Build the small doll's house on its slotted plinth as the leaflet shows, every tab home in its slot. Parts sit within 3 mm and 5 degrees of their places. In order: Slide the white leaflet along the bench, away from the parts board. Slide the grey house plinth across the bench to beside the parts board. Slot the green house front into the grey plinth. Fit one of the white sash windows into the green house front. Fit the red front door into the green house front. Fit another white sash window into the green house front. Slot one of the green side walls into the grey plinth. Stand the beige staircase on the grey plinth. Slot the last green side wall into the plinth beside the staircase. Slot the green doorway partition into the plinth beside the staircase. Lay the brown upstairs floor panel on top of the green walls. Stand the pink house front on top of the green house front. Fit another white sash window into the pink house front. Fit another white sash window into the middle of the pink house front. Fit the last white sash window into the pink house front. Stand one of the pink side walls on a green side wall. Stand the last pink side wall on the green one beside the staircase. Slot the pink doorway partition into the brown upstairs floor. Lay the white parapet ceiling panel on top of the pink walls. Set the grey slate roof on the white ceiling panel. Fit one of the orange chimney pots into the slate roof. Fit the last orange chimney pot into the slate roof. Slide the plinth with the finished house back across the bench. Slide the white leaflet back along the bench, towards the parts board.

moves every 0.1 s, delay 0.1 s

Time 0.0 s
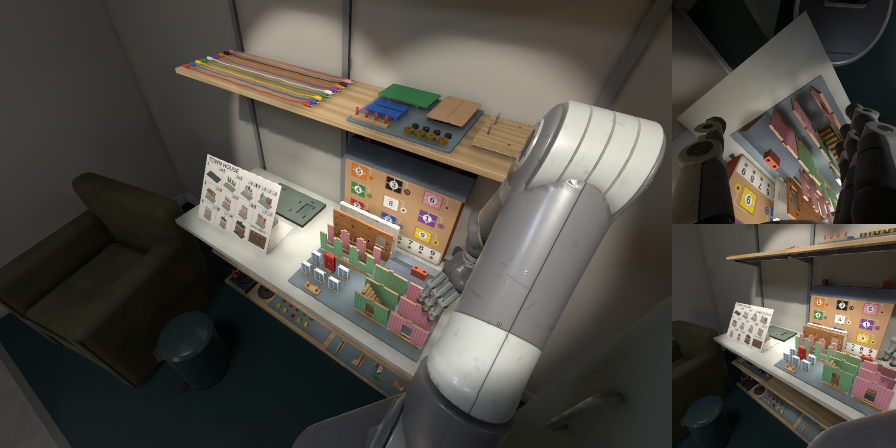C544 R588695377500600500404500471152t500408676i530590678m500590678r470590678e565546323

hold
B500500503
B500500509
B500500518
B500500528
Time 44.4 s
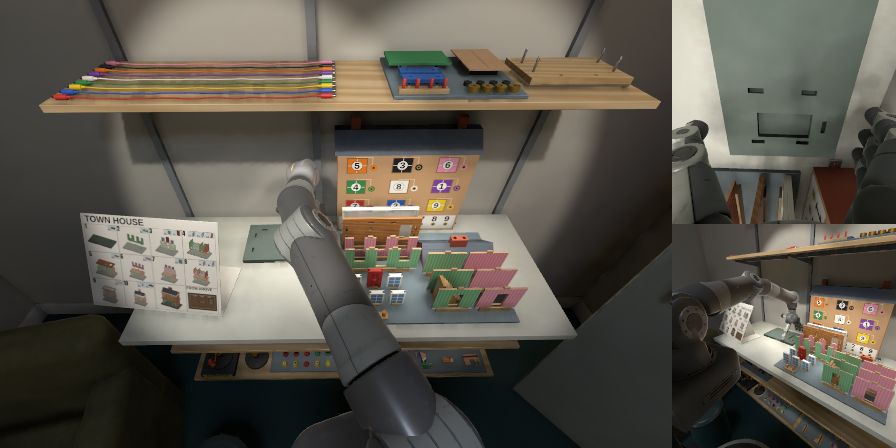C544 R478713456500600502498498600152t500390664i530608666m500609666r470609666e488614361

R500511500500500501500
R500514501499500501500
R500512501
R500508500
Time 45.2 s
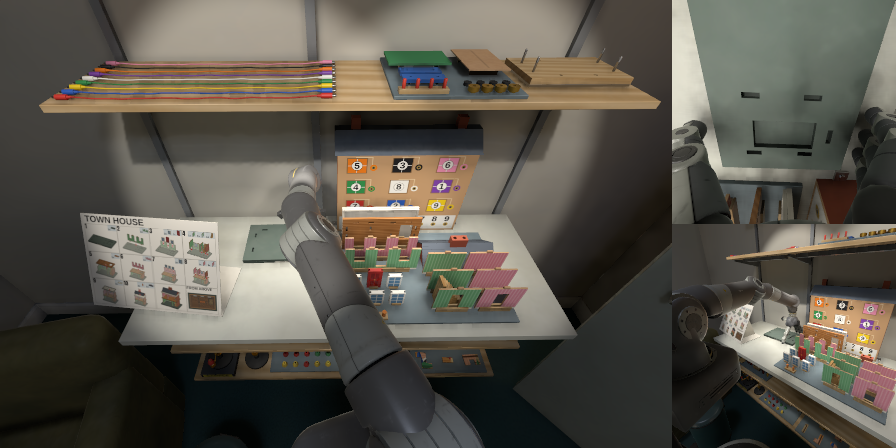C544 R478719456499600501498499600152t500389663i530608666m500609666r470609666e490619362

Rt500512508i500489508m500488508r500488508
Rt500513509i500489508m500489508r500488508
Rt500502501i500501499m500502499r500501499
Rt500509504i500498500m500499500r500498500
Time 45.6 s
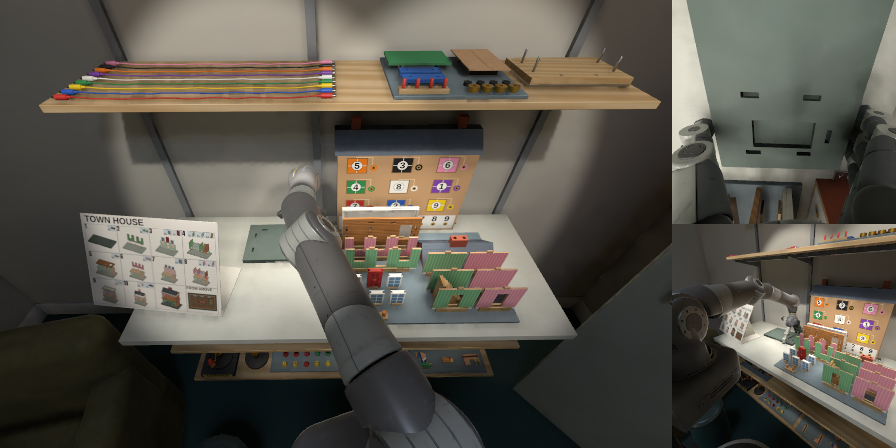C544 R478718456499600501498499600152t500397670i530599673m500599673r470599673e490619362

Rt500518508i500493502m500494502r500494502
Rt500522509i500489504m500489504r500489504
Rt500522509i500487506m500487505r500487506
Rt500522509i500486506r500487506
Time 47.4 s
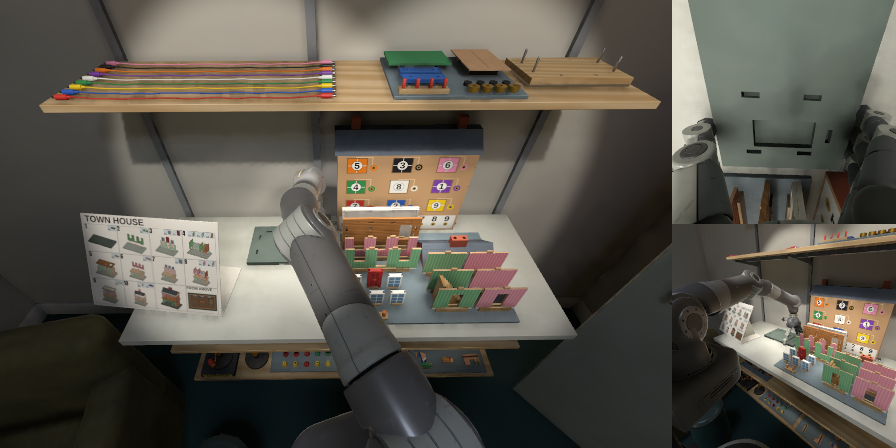C544 R482718453500600501499499600152t500400671i530599673m500599672r470599673e488613361

R500501468e478472482
R499501465
R499501465t500520508i500485506m500487506r500486506
R500501465
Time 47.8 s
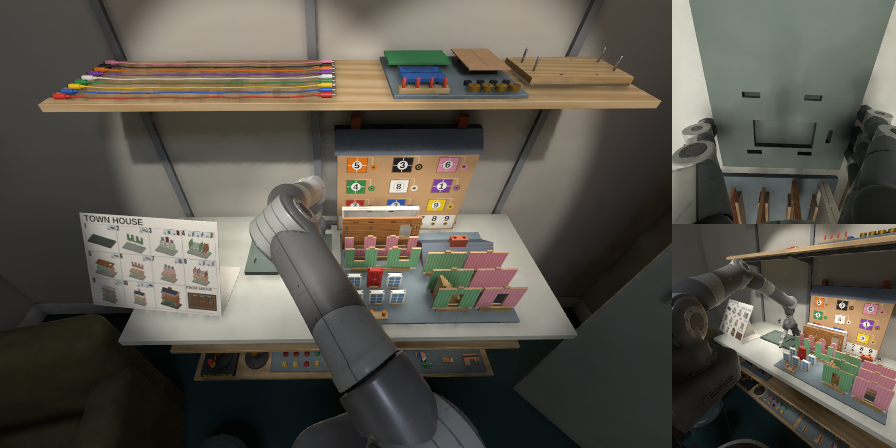C544 R483718438499600501500499600152t500400671i530599672m500599672r470599673e478598352

R500501464
R499501464
R499502465
R499501465
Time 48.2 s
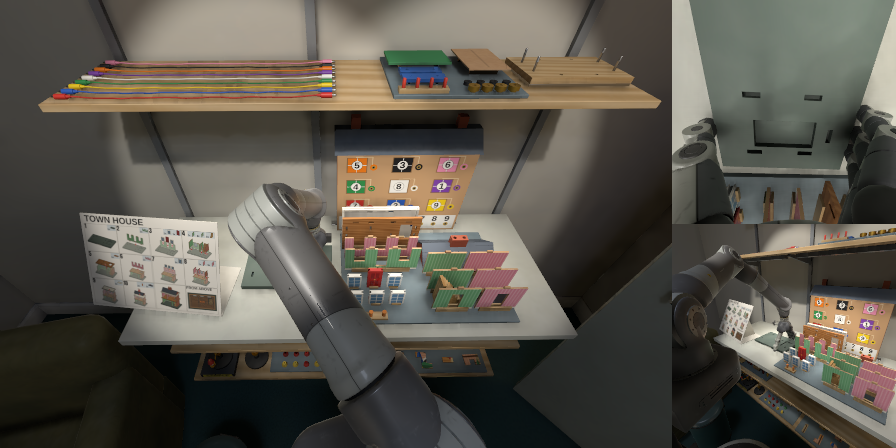C544 R483718423499600501500499600152t500400671i530599672m500599673r470599673e474588345

R499501464e491482482
R499502464
R499502464
R500502464
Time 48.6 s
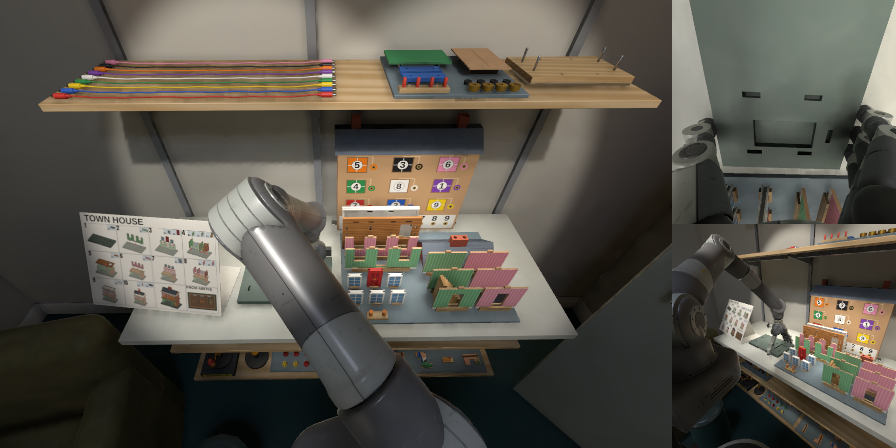C544 R483718411499600501500499600152t500400671i530599672m500599673r470599673e472582340

R500501464t500519508m500486506
R499501464
R499502468
R499502474
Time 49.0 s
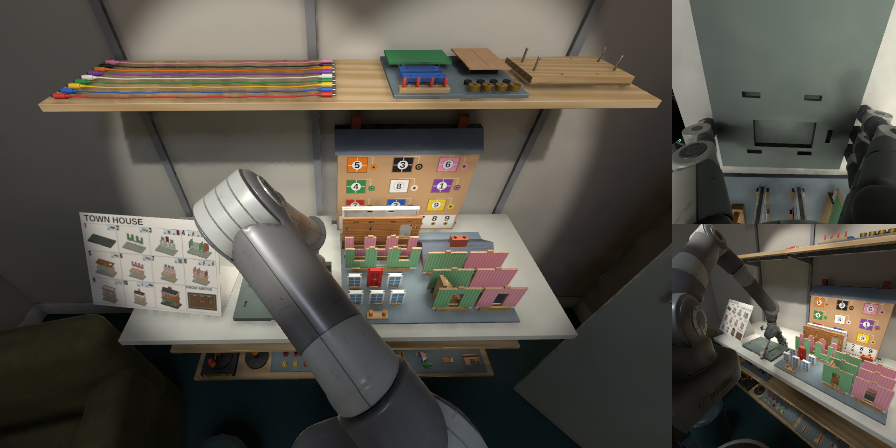C544 R483718395499600501500499600152t500400671i530599672m500599673r470599673e471572332

R500502484
hold
R499502497t500518508i500484507
hold
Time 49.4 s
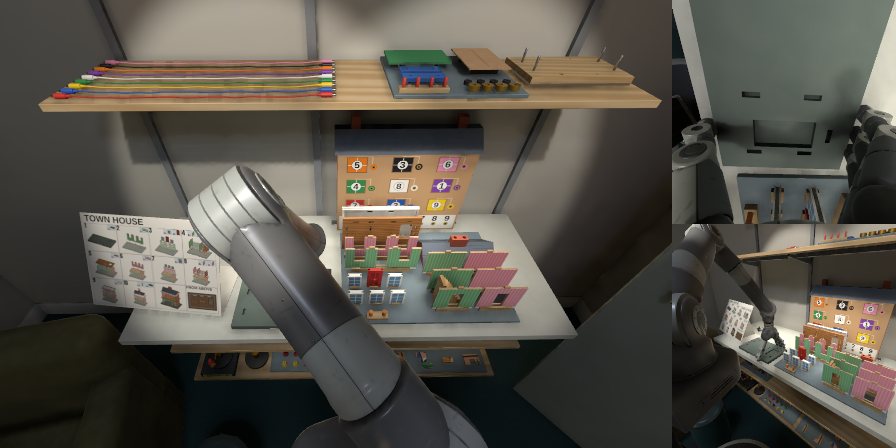C544 R483718391499600501500499600152t500400671i530599673m500599673r470599673e471571331

Rt500514506i500489505m500490504r500490504
Rt500505502i500497501m500497501r500497501
Rt500501500i500502499m500502499r500502499
Rt500499499i500503498m500503498r500503498
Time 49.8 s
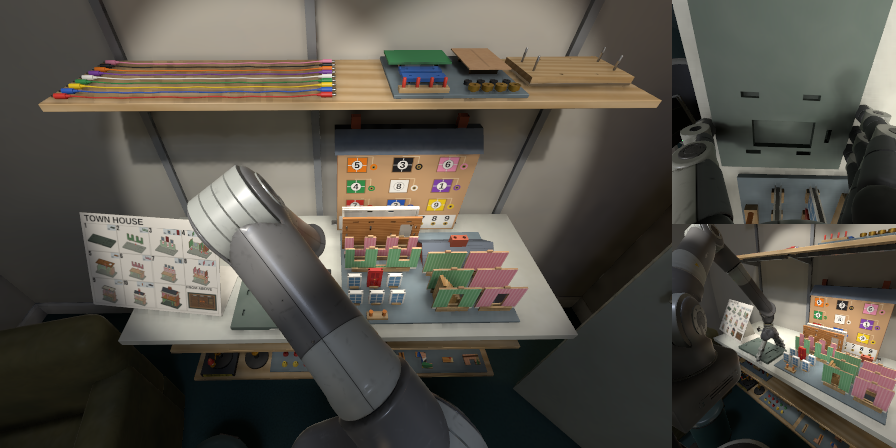C544 R483718391499600501499499600152t500398670i530599673m500599673r470599673e471571331

Rt500498498i500504497m500504497r500504497
R500500500t500496498i500504497m500504497r500504497
Rt500494496i500506496m500506496r500506496
Ri500504497
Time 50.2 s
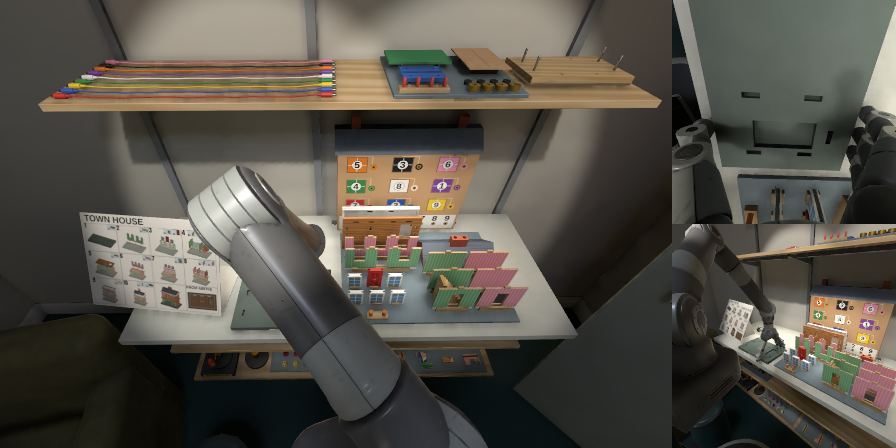C544 R483718391499600501499499600152t500395668i530603670m500603670r470603670e471571331

R500500500t500496497i500503498
hold
R500499500
R500493500e497497495
R500486500
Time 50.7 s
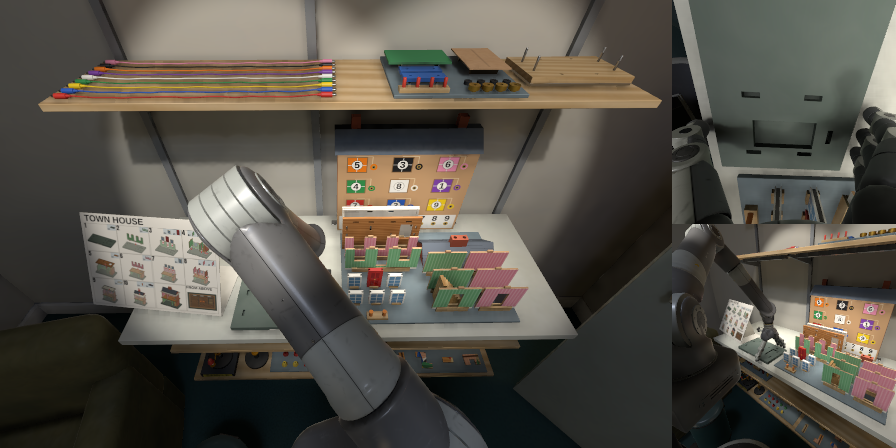C544 R483718391499600501499499600152t500391665i530607667m500607667r470607667e471571331

R500479500
R500476500
R500480500
R500486500
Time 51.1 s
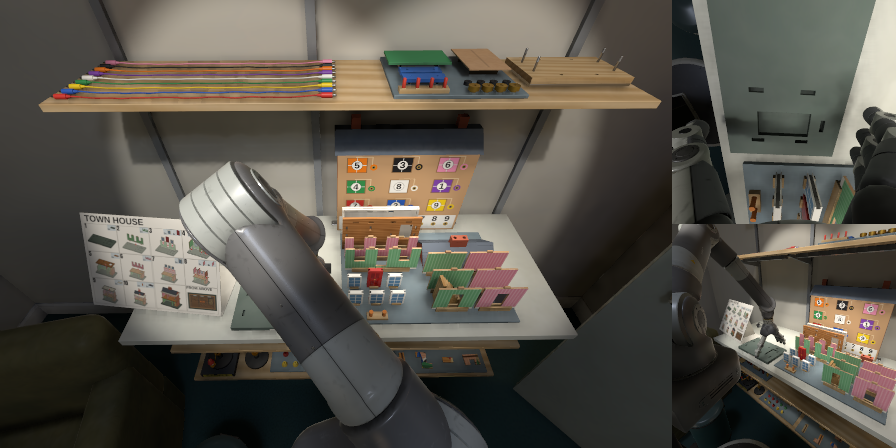C544 R483710391499600501499499600152t500391665i530607667m500607667r470607667e471566327

R500493500
hold
R500500500
hold
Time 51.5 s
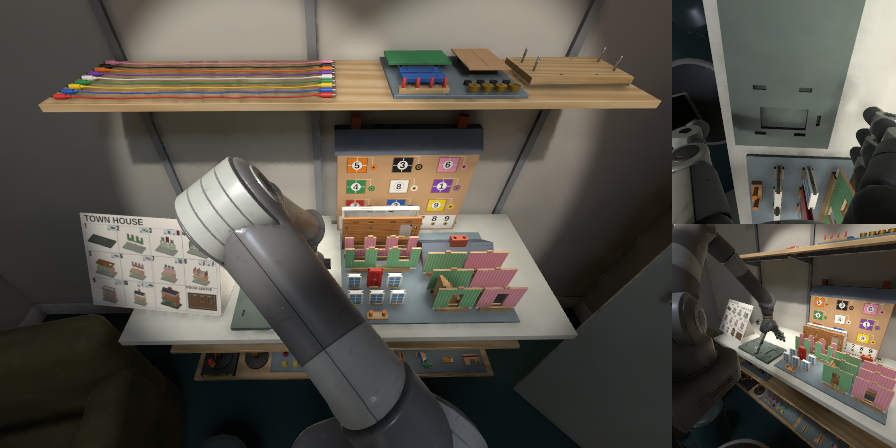C544 R483706391499600501499499600152t500391665i530607667m500607667r470607667e472564325

hold
Rt500502502i500503499m500498502r500503498
Rt500507505i500509496m500493505r500509496
Rt500513509i500510495m500487509r500513493
Rt500515509i500512492m500486509r500514491
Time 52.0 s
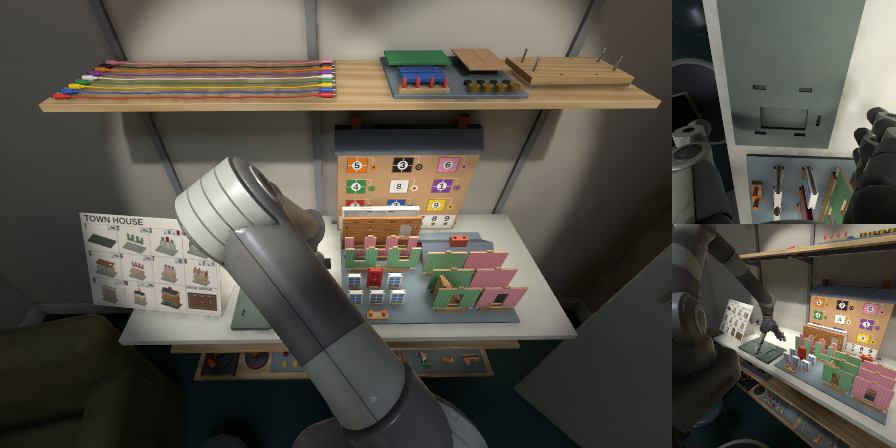C544 R483706391499600501499499600152t500394668i530613665m500603670r470613664e472564325

Ri500507496m500489506
Rt500507504i500505497r500504497
Ri500503497r500502499
hold
